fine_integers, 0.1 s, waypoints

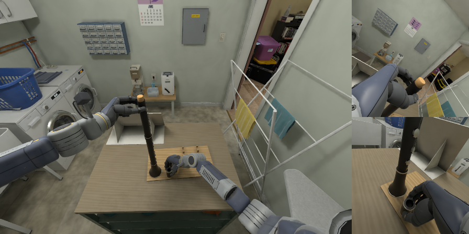R 513 -3 60, -17 30 -94, 86 50 0, 28, tips 15 23 125, 21 66 126, 4 65 126, -13 66 121, -27 69 109. L 540 89 521, 34 -91 -26, -94 -35 0, 25, tips 15 -24 125, 24 -64 126, 7 -65 126, -10 -40 66, -21 -39 59. Base. Head -5 42. Camera 118 -6 835, 74 -6 -67, -9 -100 0
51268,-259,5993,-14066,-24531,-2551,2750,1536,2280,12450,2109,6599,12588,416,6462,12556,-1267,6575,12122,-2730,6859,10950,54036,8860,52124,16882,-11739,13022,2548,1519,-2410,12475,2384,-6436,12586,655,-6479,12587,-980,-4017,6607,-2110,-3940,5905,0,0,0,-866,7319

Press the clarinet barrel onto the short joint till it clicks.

51243,-279,6034,-14065,-24529,-2546,1087,1638,3775,12091,2110,5818,12365,421,6288,12509,-1267,6041,12122,-2730,6153,10949,53949,8811,52231,16813,-11697,12923,805,1665,-4484,11905,2249,-5477,12272,546,-5518,12191,-980,-4017,6357,-2110,-3940,5605,42,27,2,-772,7349
